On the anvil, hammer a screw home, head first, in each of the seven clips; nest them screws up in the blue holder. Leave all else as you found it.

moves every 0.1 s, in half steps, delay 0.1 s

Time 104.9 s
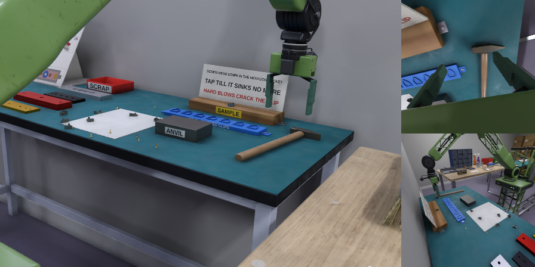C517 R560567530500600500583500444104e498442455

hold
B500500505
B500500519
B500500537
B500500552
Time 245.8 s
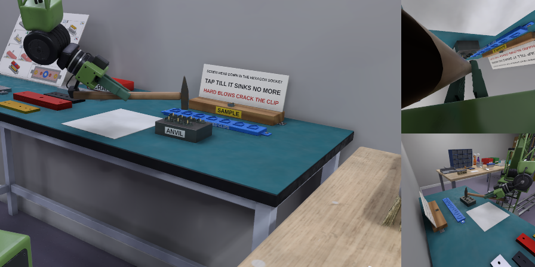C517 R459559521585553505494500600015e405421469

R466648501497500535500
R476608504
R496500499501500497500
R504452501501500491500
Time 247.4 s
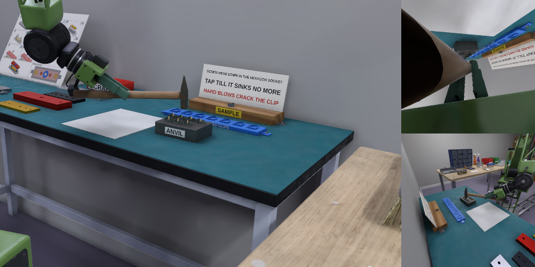C517 R457559523585553505494500600015e404421470

R498470513
hold
hold
R468602481499500523500
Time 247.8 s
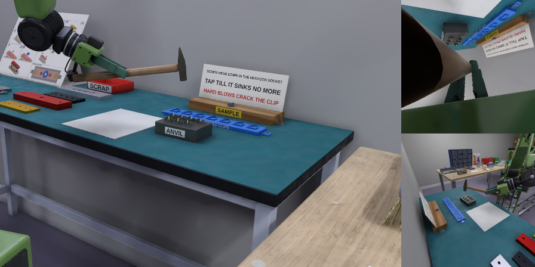C517 R456549528589545505494500600015e402420468

R445684468497500543500
R465616482
R497496499500500500500
R509454508501500491500
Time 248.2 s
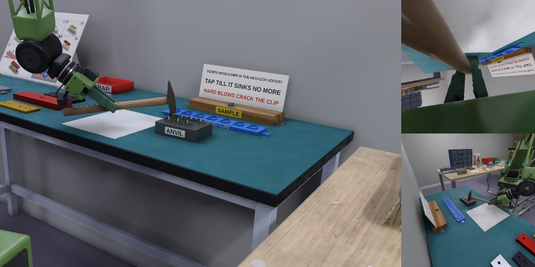C517 R449572524580560505494500600015e400427476

R511454509500500487500
R522418503501500479500
R527400498502500474500
R494524496501500502500
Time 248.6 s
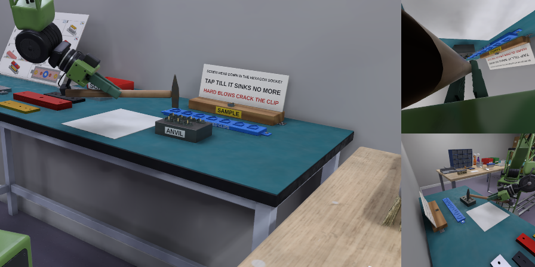C517 R452559525585553505494500600015e401422471

R464650499498500532500
R475608502
R498496501500500500500
R504452501501500491500
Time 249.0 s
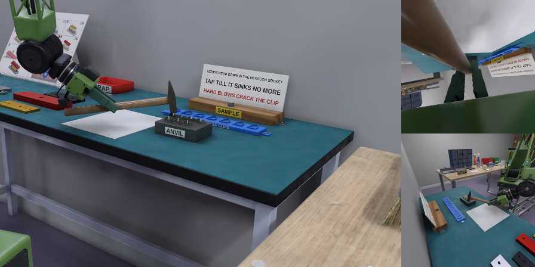C517 R449573525580560504494500600015e401428477

R511452501500500487500
R523418499501500479500
R527402498502500474500
R495520497501500504500
